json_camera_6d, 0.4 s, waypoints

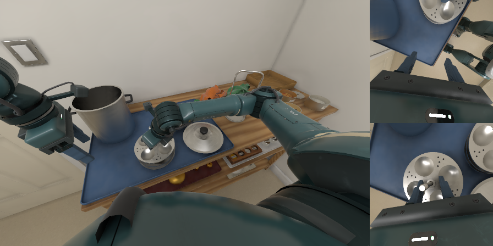R -120 72 484, -38 43 82, 59 -57 57, 38. L -269 67 334, 12 65 75, 58 57 -58, 70. Base. Camera 480, 0 -71 -70
{"right": {"position": [-0.120, 0.072, 0.484], "rotation": [-0.713, -0.701, 0.035, 0.591, -0.572, 0.569], "gripper": 0.038}, "left": {"position": [-0.269, 0.067, 0.334], "rotation": [0.802, -0.509, 0.312, 0.585, 0.566, -0.581], "gripper": 0.070}, "base": [0.000, 0.000, 0.000]}

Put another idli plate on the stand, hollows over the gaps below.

{"right": {"position": [-0.099, 0.042, 0.441], "rotation": [-0.733, -0.680, 0.022, 0.564, -0.589, 0.579], "gripper": 0.070}, "left": {"position": [-0.257, 0.034, 0.335], "rotation": [0.802, -0.509, 0.312, 0.585, 0.566, -0.581], "gripper": 0.070}, "base": [0.000, 0.000, 0.000]}
